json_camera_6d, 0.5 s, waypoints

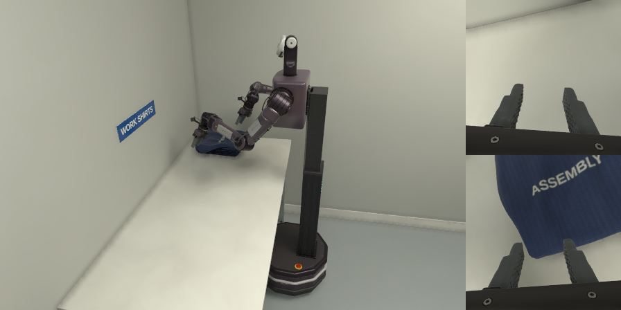R 44 -230 2286, -44 75 49, 53 -22 82, 46. L -243 -68 2106, -42 78 46, 44 -26 86, 46. Base. Camera 1909, -4 -88 -47
{"right": {"position": [0.044, -0.230, 2.286], "rotation": [-0.723, -0.623, 0.299, 0.532, -0.225, 0.817], "gripper": 0.046}, "left": {"position": [-0.243, -0.068, 2.106], "rotation": [-0.790, -0.565, 0.237, 0.443, -0.260, 0.858], "gripper": 0.046}, "base": [0.000, 0.000, 0.000]}

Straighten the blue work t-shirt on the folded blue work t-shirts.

{"right": {"position": [0.044, -0.230, 2.287], "rotation": [-0.723, -0.623, 0.299, 0.532, -0.225, 0.816], "gripper": 0.046}, "left": {"position": [-0.263, -0.022, 2.114], "rotation": [-0.919, -0.384, -0.095, 0.104, -0.467, 0.878], "gripper": 0.046}, "base": [0.000, 0.000, 0.000]}
